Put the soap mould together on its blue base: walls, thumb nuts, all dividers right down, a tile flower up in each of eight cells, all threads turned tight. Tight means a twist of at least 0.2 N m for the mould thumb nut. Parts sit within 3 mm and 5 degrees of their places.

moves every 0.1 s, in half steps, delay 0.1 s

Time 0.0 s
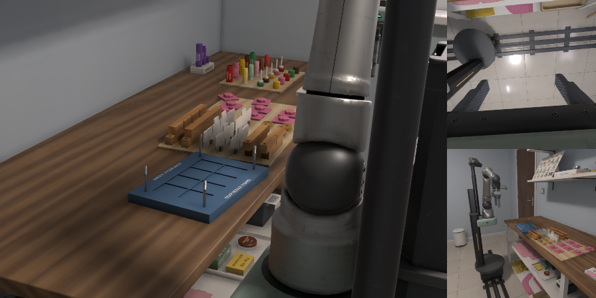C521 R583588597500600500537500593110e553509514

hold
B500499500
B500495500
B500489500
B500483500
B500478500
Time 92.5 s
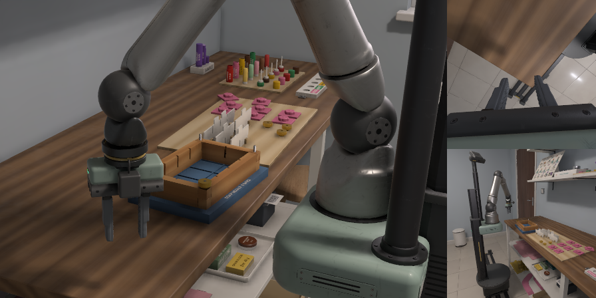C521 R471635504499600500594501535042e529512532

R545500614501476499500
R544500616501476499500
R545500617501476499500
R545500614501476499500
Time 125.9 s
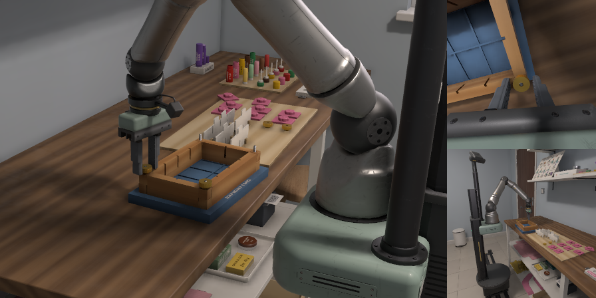C521 R466644587500600500447500415036e506528530

R501500501500410500500
R501500501500394500500
R500500500500390500500
R499500499500390500500
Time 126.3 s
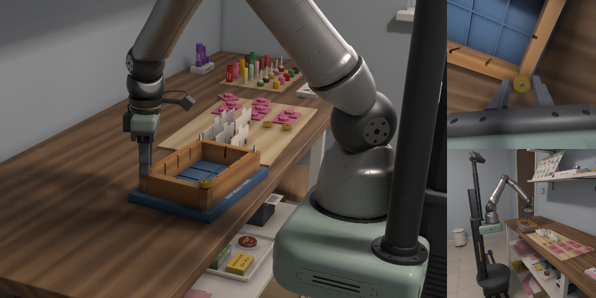C521 R466644587500600500521500402036e510523538

R500500500500388500500
R501500501500388500500
R500500500500390500500
R500500500500388500500
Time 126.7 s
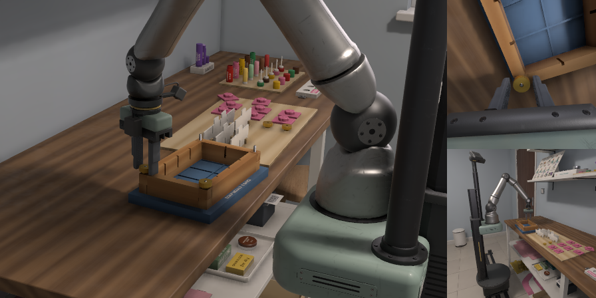C521 R466644587500600500588500452036e514520546

R500500500500388500500
R500500500500390500500
R500500500500390500500
R500500500500390500500
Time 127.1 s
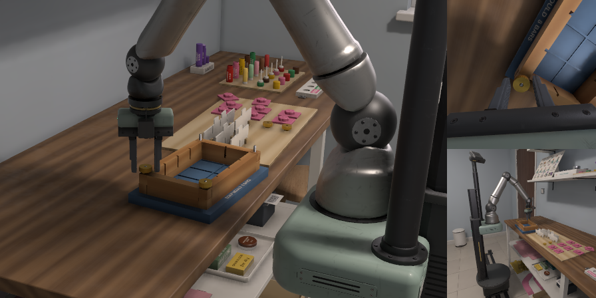C521 R466644587500600500594500535036e517518554

R500500500499388499500
R500500500499388499500e509498524
R500500500500390500500
R500500497500390500500
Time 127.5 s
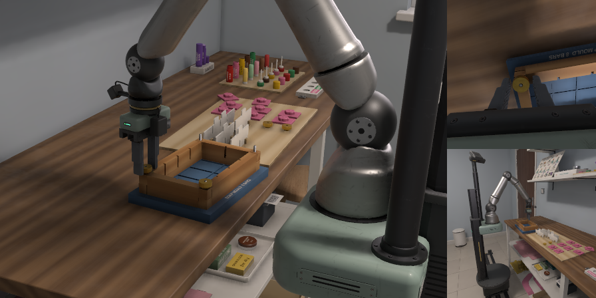C521 R466644587500600500534500594036e519518560

R500500500500388500500
R500500500500388500500
R500500500500390500500
R500500500500404500500
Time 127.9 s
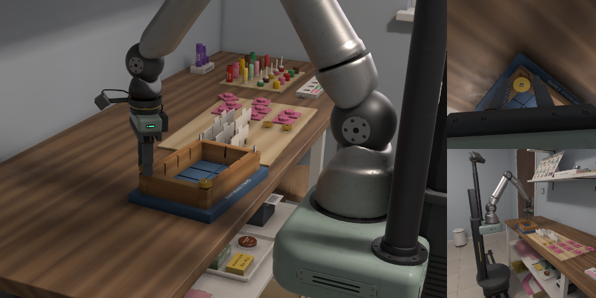C521 R466644587500600500451500587036e522518566

R500500500500426500500
R500500500500454500484
R500500500500482500500
hold
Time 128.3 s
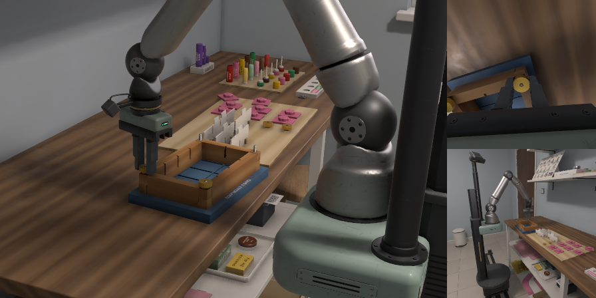C521 R466644587500600500422500563024e523518569

hold
R500500500500512500494
R500500500500534500500
R500500500500564500500
